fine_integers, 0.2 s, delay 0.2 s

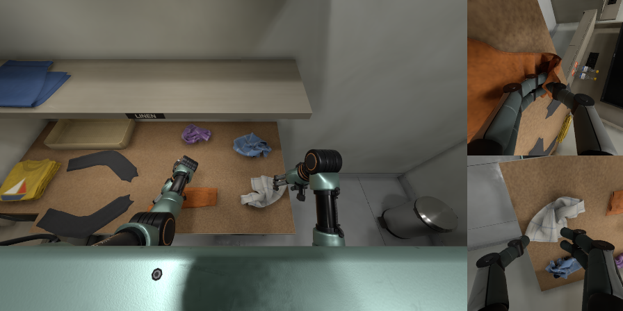R 381 -201 972, 8 17 -98, 9 98 18, 49, tips 0 -34 146, 12 32 146, -12 32 146. L 338 330 837, -58 58 -57, -40 40 82, 0, tips 0 9 146, 12 -2 148, -12 -5 147. Base. Head 0 58. Camera 122 0 1618, 53 0 -85, 0 -100 0
38121,-20125,97172,1551,30490,2727,4872,0,-3390,14595,1151,3175,14643,-1151,3208,14637,33788,32951,83728,9590,-23163,-12111,0,0,886,14597,1152,-207,14753,-1151,-504,14713,0,0,0,9,10115

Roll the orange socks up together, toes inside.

38141,-20104,97171,1551,30488,2729,4868,0,-3365,14592,1151,3217,14620,-1152,3278,14610,33946,32798,83765,9603,-23169,-12107,0,0,-1779,13060,1152,1949,13513,-1152,1494,13624,0,-20,0,-4,10109
